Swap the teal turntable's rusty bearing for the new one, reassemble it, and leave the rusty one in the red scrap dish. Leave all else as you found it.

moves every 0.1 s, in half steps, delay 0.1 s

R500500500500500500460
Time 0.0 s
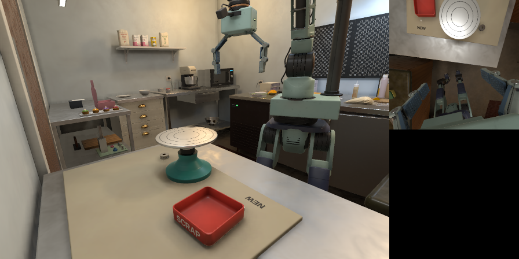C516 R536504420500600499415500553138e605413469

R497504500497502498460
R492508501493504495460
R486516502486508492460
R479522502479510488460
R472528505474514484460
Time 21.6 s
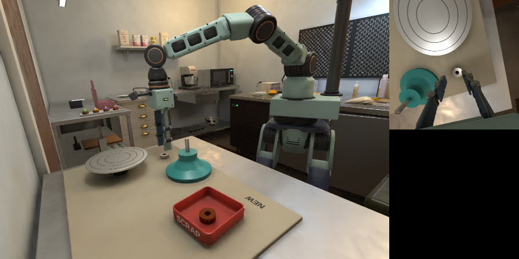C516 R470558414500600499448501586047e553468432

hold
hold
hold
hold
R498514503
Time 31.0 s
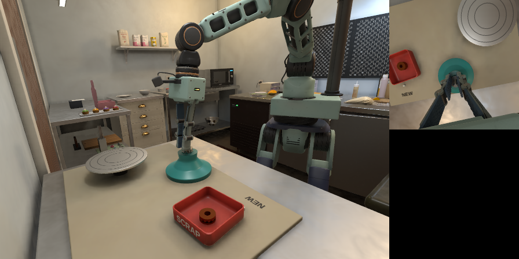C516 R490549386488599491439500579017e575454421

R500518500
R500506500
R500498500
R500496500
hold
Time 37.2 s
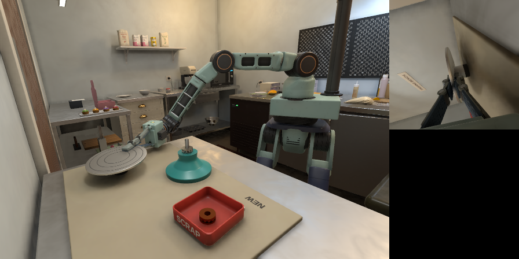C516 R442560404462506408502600506006e529493474

R504464501
R524442500497494500500
R548432497494486501500
R563424498494482501500
R574420496494480501500
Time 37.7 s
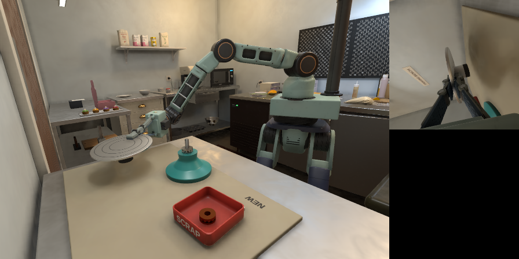C516 R451546404469505405502600505006e532478475

R584426495494478501500
R591440495494474501500
R600458497493472503500e515462496
R607474497493472503500
R601488495493472500500
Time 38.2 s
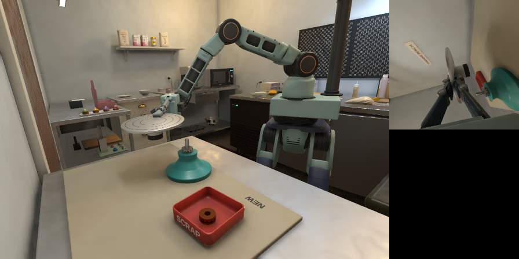C516 R476533403490501400500600501006e537463475

R587498497493476500500
R563502498494482501500
R540502499497488500500
R520502499
hold
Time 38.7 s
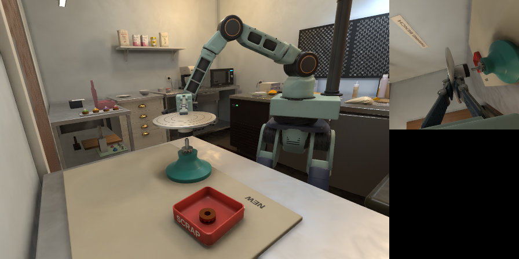C516 R491533403504499400501600499006e538462474

hold
hold
R499498502497500500500
hold
R500498500
hold
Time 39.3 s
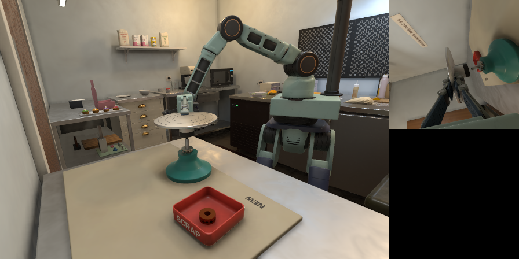C516 R491533403504498400500600498006e537462474

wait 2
R498512499
R500524497
R500530497
R500528500
R500530500
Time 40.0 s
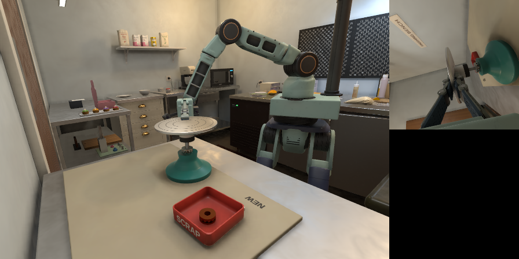C516 R491538402504498400500600498006e535467474

R500532500
R500528500
R502522501
R502512501
hold
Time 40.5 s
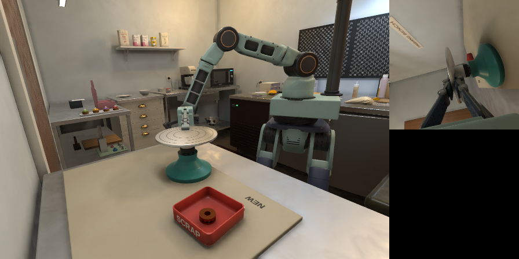C516 R491546402504498400500600498006e533473474

hold
R500502500501500498528
hold
hold
hold
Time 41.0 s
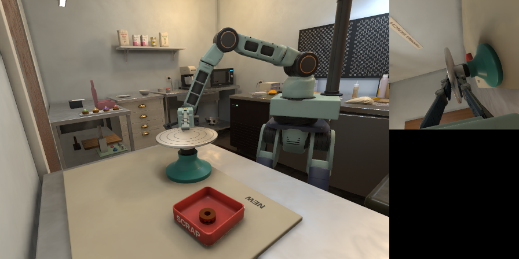C516 R491546402504498400501600498028e533473474

hold
hold
R500500507
R498500523
R498498545
R497498567
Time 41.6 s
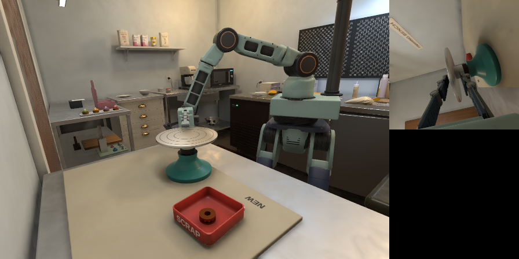C516 R490546406504498400501600498035e533473477

R496496585500500500540e498500535
R496490597499498502540e500498539
R497486595499498502540
R495488587500500500538e503496558
R496490568e503498558
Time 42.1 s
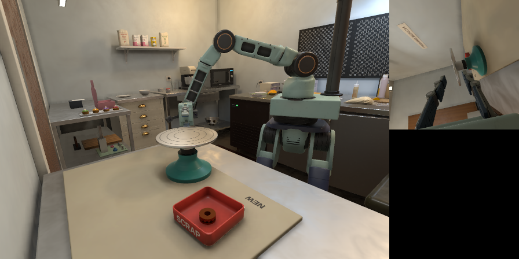C516 R490544429504498400500600498061e533472489

R498492548
R500496524
R499500509
hold
hold
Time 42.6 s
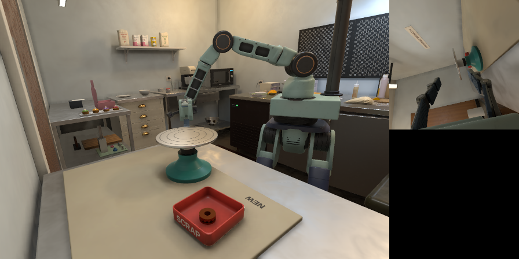C516 R489542438504498400500600498080e534472494

hold
hold
hold
hold
hold
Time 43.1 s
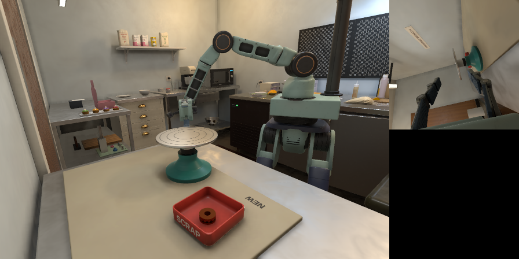C516 R489542438504498400500600498080e534472494

hold
hold
hold
hold
hold
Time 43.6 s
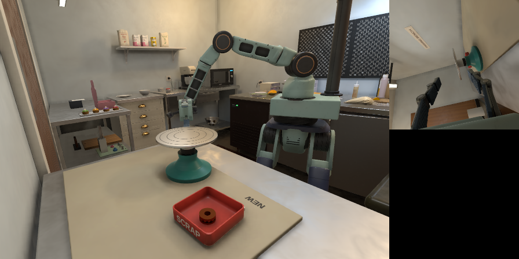C516 R489542438504498400500600498080e534472494

done
